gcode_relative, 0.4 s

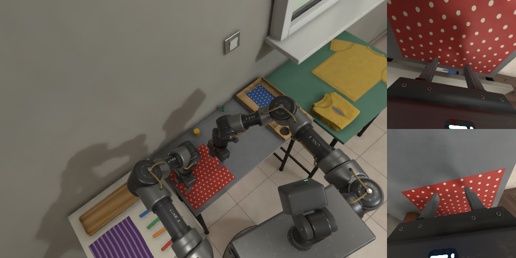R 544 24 810, -5 25 -97, -98 -19 0, 62. L 504 221 810, -5 25 -97, -98 -20 0, 62. Base. Camera 27 227 2083, 50 -13 -86, -44 -89 -12

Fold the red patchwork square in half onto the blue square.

T1 G91 G1 X0.6 Y0.0 Z-14.2
T2 G91 G1 X0.6 Y-0.9 Z-13.0 A0.0 B0.0 C-0.2 S61.7
